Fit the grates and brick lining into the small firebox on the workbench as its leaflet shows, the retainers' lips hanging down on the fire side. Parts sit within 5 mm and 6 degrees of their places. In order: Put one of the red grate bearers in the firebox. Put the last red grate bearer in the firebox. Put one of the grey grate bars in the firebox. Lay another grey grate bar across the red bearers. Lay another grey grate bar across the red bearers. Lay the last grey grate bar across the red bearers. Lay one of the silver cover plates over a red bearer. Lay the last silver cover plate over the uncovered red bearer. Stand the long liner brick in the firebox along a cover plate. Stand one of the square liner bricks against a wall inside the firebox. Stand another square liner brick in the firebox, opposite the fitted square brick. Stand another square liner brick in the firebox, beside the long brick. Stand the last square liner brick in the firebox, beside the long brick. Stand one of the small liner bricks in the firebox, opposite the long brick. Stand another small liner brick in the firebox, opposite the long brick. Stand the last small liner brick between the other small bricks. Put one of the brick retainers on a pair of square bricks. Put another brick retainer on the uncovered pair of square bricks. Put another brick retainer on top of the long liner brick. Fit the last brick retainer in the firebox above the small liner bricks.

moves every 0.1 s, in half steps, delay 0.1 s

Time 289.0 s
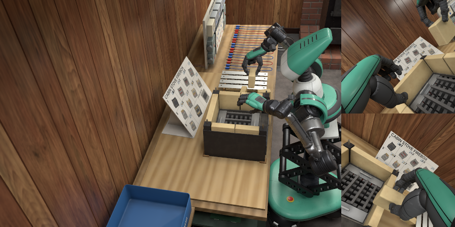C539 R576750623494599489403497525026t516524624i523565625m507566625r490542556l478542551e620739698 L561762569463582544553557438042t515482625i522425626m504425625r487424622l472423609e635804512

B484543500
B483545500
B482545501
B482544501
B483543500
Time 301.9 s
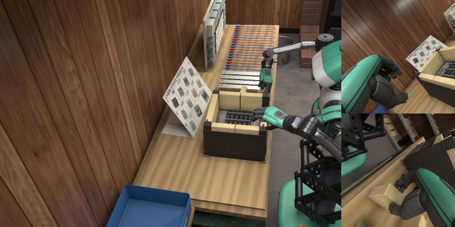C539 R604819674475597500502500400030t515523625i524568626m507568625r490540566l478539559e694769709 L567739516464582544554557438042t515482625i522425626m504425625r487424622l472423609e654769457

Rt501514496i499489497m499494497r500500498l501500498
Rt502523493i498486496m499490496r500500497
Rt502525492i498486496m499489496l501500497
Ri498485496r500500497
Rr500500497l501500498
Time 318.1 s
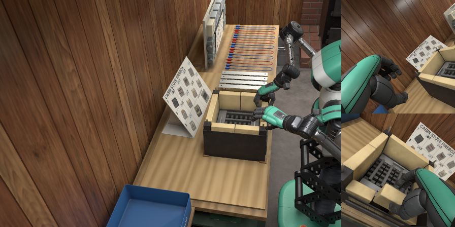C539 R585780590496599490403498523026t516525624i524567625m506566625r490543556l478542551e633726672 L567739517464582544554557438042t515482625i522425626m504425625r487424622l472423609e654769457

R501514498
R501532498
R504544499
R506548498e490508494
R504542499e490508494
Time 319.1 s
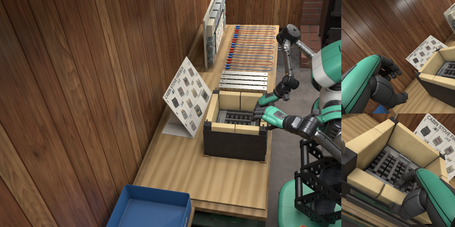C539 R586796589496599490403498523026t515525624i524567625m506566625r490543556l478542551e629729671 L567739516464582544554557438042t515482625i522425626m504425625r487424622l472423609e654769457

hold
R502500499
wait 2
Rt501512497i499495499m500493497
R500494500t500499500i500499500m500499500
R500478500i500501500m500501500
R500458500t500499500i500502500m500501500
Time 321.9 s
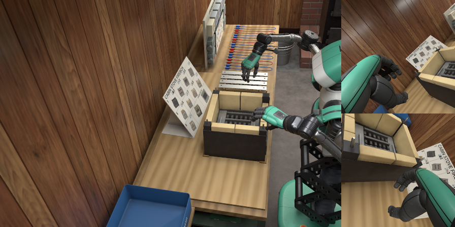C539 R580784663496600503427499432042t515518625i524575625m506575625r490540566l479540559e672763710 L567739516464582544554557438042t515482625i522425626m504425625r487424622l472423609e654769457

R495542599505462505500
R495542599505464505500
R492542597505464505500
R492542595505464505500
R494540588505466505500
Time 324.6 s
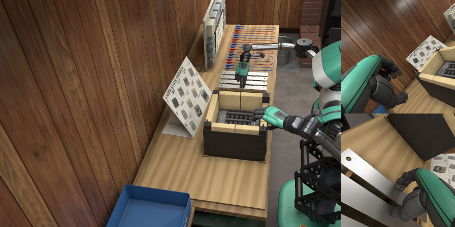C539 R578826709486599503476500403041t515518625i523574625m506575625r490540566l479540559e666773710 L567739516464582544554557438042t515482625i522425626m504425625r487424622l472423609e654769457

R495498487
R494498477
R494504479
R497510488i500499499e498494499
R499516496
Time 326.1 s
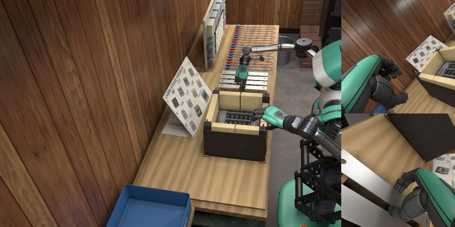C539 R576829704487599504476501403037t514519624i523572625m506571625r490540566l479540559e665773709 L567739516464582544554557438042t515482625i522425626m504425625r487424622l472423609e654768457

Ri500496500m500495500
Ri500496500m500501500
Rt501506499i500499500m500497499
Rt502517497i499495499m500492497r500500498l500500498
Rt503527493i499489497m499487495r500500497
Rt503529492i499487496m499485494l500500497
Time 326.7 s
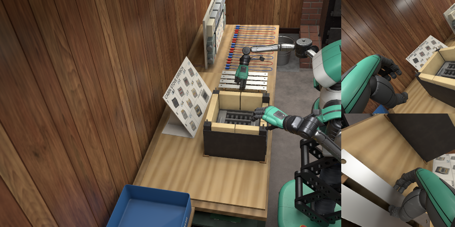C539 R576829704487599504476501403033t515520624i523569625m507568625r490540565l479540558e665773709 L567739516464582544554557438042t515482625i522425626m504425625r487424622l472423609e654768457

Rt503529492i499486496m499484494r500500497
Rr500500497l501501498
R500494500l501501498
R500488500r500500497l500501498
R501476504
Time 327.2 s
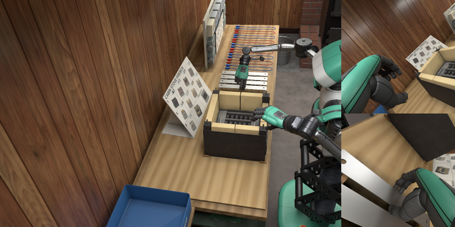C539 R576829704487599504476501403032t515520624i524568625m506568625r491540560l479541555e665773709 L567739516464582544554557438042t515482625i522425626m504425625r487424622l472423609e654768457

R502462506t502529491r499501497l500500498
R502440501
R500416492l500501498
R495404472
R490406453498500501500i498486496r500501499l500501498
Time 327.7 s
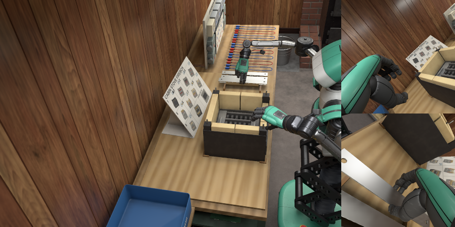C539 R576815704486599504476501403032t515521624i524568625m506568625r490541557l478541552e666770710 L567739517464582544554557438042t515482625i522425626m504425625r487424622l472423609e654768457

R487416433
R486426421e489476497
R485434413r500501499e486476495
R484440409e480480493
R482444408498500501500e477482492
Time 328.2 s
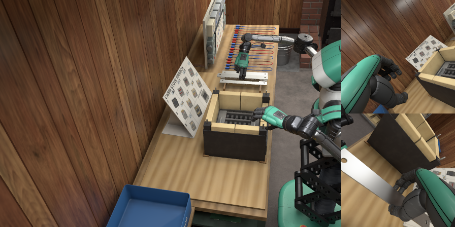C539 R573796685487599504476500403032t515521624i524568625m506568625r490542556l478542551e663765709 L567739517464582544554557438042t515482625i522425626m504425625r487424622l472423609e654769457

R481448406e470480489
R483452405498502501500e468480488
R483452403e465478486
R483452403498500501500e462476481
R483452403e459474478
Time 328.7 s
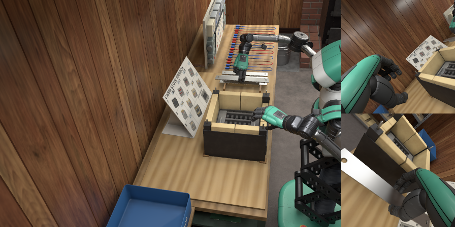C539 R568783660487599503475500403032t515521624i524568625m506568625r490543556l478542551e655760706 L567739517464582544554557438042t515482625i522425626m504425625r487424622l472423609e654768457

R483450405498500501500t500529491e458470474
R483450405e457468470
R485456413
R486460421499500502500
R488468439
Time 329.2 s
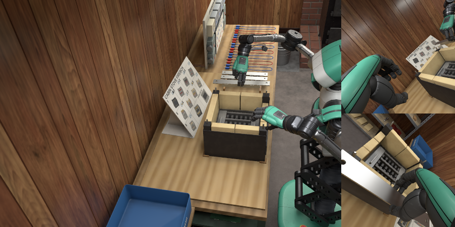C539 R564771634487599502476499403032t514521624i524568625m506568626r490543556l478542551e641751696 L567739516464582544554557438042t515482625i522425626m504425625r487424622l472423609e654768457

R493474456498502501500
R498486478
R500492492
hold
Rt503529492
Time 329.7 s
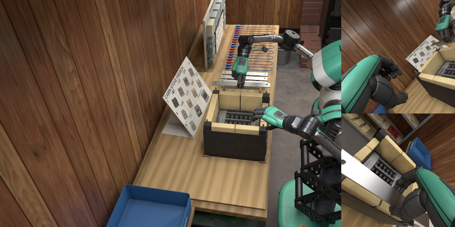C539 R562768628486599502475498403032t514521624i524568625m506568626r490543556l478542551e638749694 L567739516464582544554557438042t515482625i522425626m504425625r487424622l472423609e654768457

R502500501
R503510497502500501500
R503518495505500503500e505500503
R503520495e505498503
R501514496502500501500
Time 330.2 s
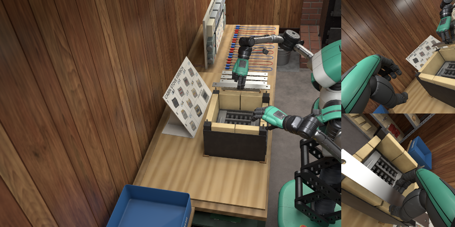C539 R562771627485599504475500403032t514521624i524568625m506568626r490543556l478542551e638749694 L567739516464582544554557438042t515482625i522425626m504425625r487424622l472423609e654768457

R501508498
R502506499
R502502499
R502502499
R502506499
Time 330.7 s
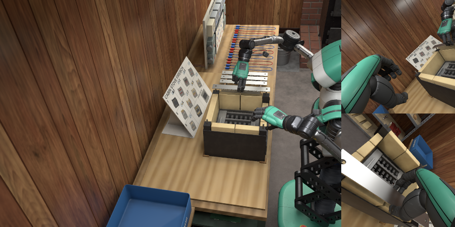C539 R562774627485599504475500403032t514521624i524568625m506568626r490543556l478542551e639750694 L567739516464582544554557438042t515482625i522425626m504425625r487424622l472423609e654768457

R502510499
R502506499
hold
hold
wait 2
R502508499
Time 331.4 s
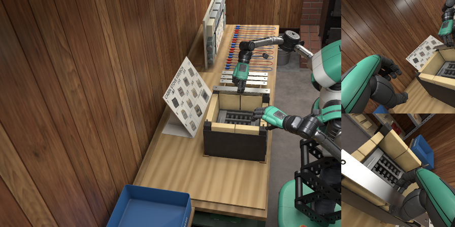C539 R562776627485599504475500403032t514521624i524568625m506568626r490543556l478542551e639751695 L567739516464582544554557438042t515482625i522425626m504425625r487424622l472423609e654768457

R502518499
R502522499
R502516499t504529491
R502512499
R502508499
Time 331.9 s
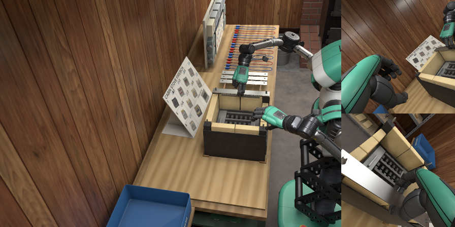C539 R562781627485599504475500403032t514521624i524568625m506568626r490543556l478542551e639753696 L567739516464582544554557438042t515482625i522425626m504425625r487424622l472423609e654768457

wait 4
R502500499t503522495i498489497m500488496
Rt501508499i499496499m500496499
R502498499t500499500i500501500m500501500
Rt500499500i501501500
R500498500t500499500i501502500m500502500
Rt500498500i500502500m500502500
Rt501496500i500506500m500507500r500499502l500499501
Ri500506500m500507499r500497503
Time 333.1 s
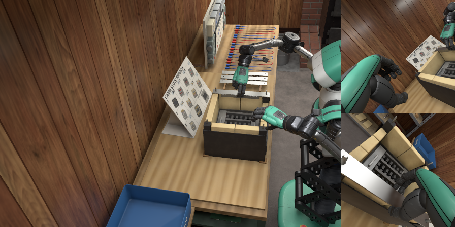C539 R563782627485599504475500403038t514518625i524570625m506571626r490543556l478542551e639754696 L567739516464582544554557438042t515482625i522425626m504425625r487424622l472423609e654768457

Rt501499500m500505499r500498506l501498505
Rt500501500r500499504l501499504
R500496500r500500503l501499506
R500480500t500501500r500500502l500499504
R501460502500502500500r500500502l500499504e502476493
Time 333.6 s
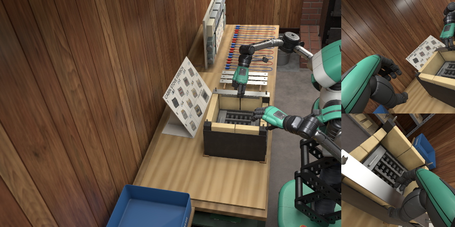C539 R562782627485599504475500403046t515516625i524576625m506577625r490540561l479540556e639754696 L567739516464582544554557438042t515482625i522425626m504425625r487424622l472423609e654768457

R503446512500512500500t500501500r500500502l500500502e510474497
R506444523500526500500r500500502e520478505
R509460541498540499500r500500502e538482517
R510484553498552499500r500500502
R511502559498558499500
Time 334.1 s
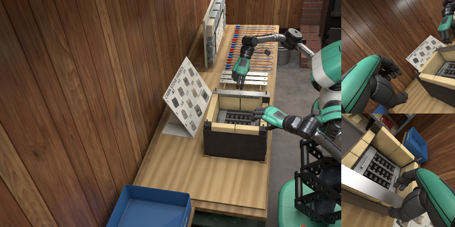C539 R563771632486599506458500409045t515517625i524576625m506577625r490540565l478539560e643748697 L567739516464582544554557438042t515482625i522425626m504425625r487424622l472423609e654769457

R511510559498558499500
R509514560498556499500
R509516560498556499500
R511518557498558499500e543500516
R511520557496558499500
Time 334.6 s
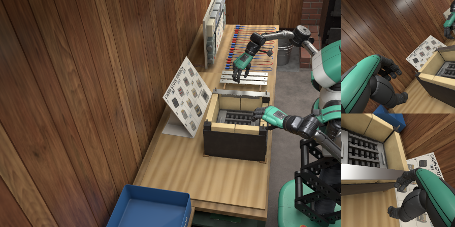C539 R566774649492599509415498447045t515517625i524576625m506577625r490540566l478539560e658749704 L567739516464582544554557438042t515482625i522425626m504425625r487424622l472423609e654769457

R511520557496556501500
R511524559498556501500
R511524559498558501500
R511524557498558501500
R511524557498556501500
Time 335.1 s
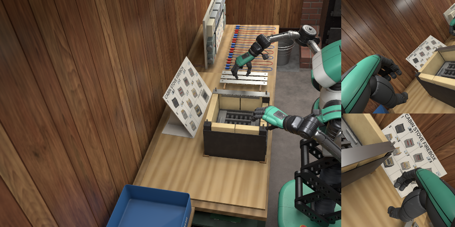C539 R569779663496600509400497492045t515517625i524576625m506577625r490540566l478539560e665752707 L567739516464582544554557438042t515482625i522425626m504425625r487424622l472423609e654769457

R511524557498556501500e516502504
R511524557499558502500
R511524557499558502500
R511526559501558502500
R511526559500558500500
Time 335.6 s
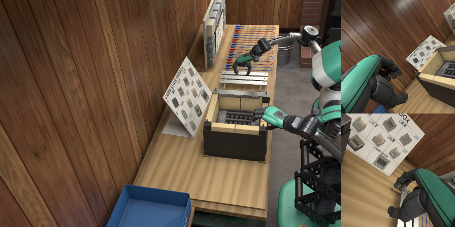C539 R572785678498600507410495543045t515517625i524576625m506577625r490540566l478539560e668753708 L567739516464582544554557438042t515482625i522425626m504425625r487424622l472423609e654769457

R511526557501556502500
R509526558501556502500
R511526559501558502500e487498497
R511524559501558502500e484494496
R511522557501556504500e482494494
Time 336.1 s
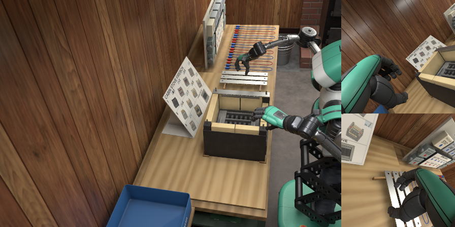C539 R575793694500600507444494583045t515517625i524576625m506577625r490540566l478539560e666755708 L567739516464582544554557438042t515482625i522425626m504425625r487424622l472423609e654769457

R511524557501556502500
R511526559501558502500
R511526557502556501500
R510524553503552503500
R508520547503546503500
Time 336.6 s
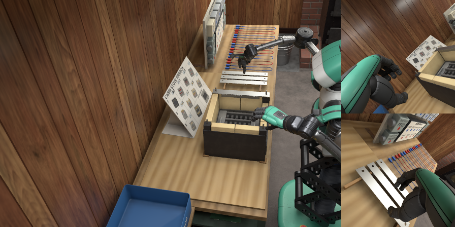C539 R578799710501600507493493600045t515517625i524576625m506577625r490540566l478539560e661755706 L567739516464582544554557438042t515482625i522425626m504425625r487424622l472423609e654769457

R508514537502538501500
R507510525502528499500
R504506514
R501502504500504500500
hold
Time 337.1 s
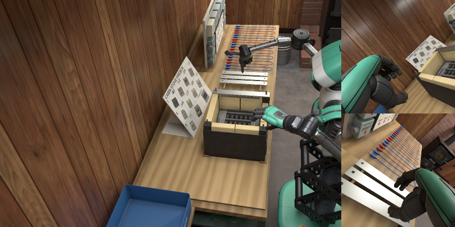C539 R579803718502600508523492597045t515517625i524576625m506577625r490540566l478539560e657756705 L567739516464582544554557438042t515482625i522425626m504425625r487424622l472423609e654769457

hold
R503530510e505506503
R507560519502500499500e505514505
R508582523e506522507
R507586517e501524504
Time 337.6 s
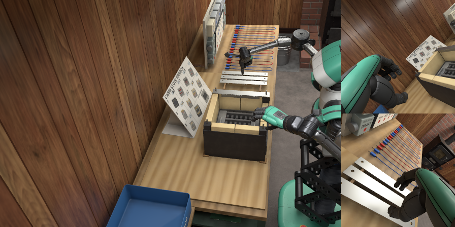C539 R580809720502600508523491597045t515517625i524576625m506577625r490540566l478539560e657757706 L567739516464582544554557438042t515482625i522425626m504425625r487424622l472423609e654768457

R504570507
R502548501
R500532500
R500524500
R500514500
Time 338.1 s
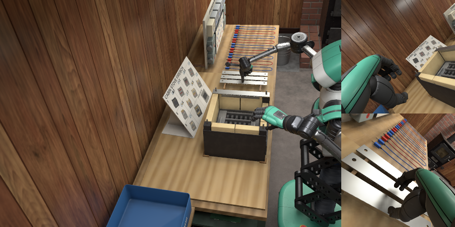C539 R581825723502600509524491597045t515517625i524576625m506577625r490540566l478539560e656762706 L567739516464582544554557438042t515482625i522425626m504425625r487424622l472423609e654768457

hold
Rt501499500
hold
R502508501t501498500
R502502499
